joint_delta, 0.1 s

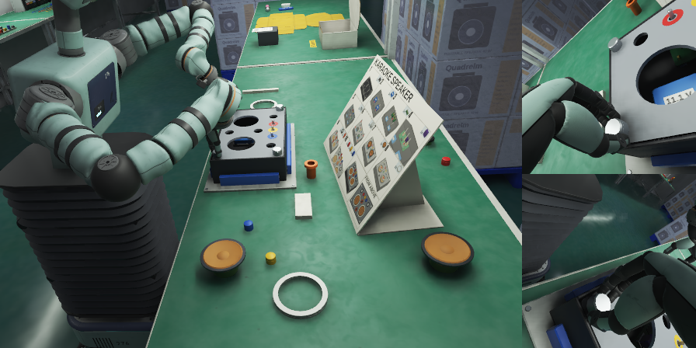R joints 69 58 -44 104 142 -100 -28, 454 -134 101, 0 0 -100, -43 90 0, 20, tips 13 20 104, 18 53 106, 4 52 106. L joints 104 59 -87 132 101 -118 163, 460 143 99, 0 0 -100, -89 -46 0, 18, tips 13 -23 105, 18 -53 106, 3 -55 105. Torso joints 169. Base. Camera 672 -1043 612, -10 83 -54, 99 5 -9

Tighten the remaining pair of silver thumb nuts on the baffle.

R489510506516473532527483t502521494i499488495m500496497 L479516520512468521440484t501482494i499510496m500505499 B500500500
